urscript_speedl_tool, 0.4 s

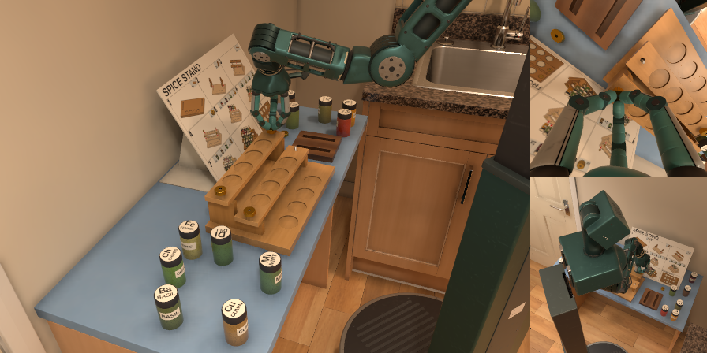R 1 550 1021, -1 100 0, -16 0 -99, 6, tips 0 -13 153, 9 5 151, -9 5 152. Base. Camera 680, -2 57 82, 100 3 0

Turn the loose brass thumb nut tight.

speedl(in_tool([0.001, 0.001, -0.022, -0.01, 0.01, -0.88]), a=5)
rq_move(240)
set_thumb([0.000, -0.008, -0.002])
set_index([0.000, 0.000, 0.000])
set_middle([-0.009, 0.006, 0.003])
set_base([0.000, 0.000, 0.000])
